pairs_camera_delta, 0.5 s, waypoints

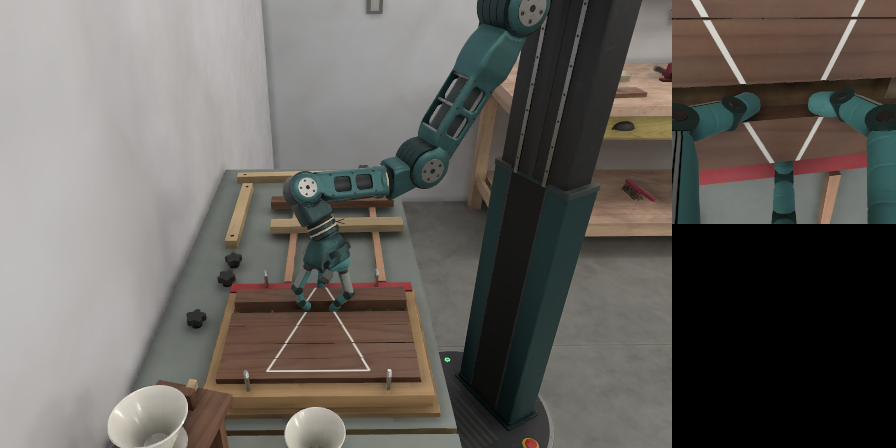R -32 160 1059, -12 88 45, -87 -32 39, 52, tips 0 -31 151, 27 16 151, -35 20 153. Base. Camera 739, -1 -86 -52

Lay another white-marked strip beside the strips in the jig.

position x=+0 y=+0 z=+0 grip=+6 thumb thumb_x=+0 thumb_y=-3 thumb_z=+0 index index_x=+3 index_y=+2 index_z=+0 middle middle_x=-3 middle_y=+2 middle_z=+0 | base forward=+0 left=+0 turn_left=+0.0
